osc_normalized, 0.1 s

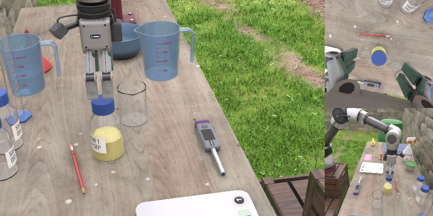R 8 -679 182, -1 -2 -100, -100 5 1, 108. Camera 825 -664 608, -85 11 -52, 15 99 -3

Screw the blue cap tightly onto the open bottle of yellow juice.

[0.001, -0.001, 0.061, 0.000, 0.000, 0.000, -1.00]
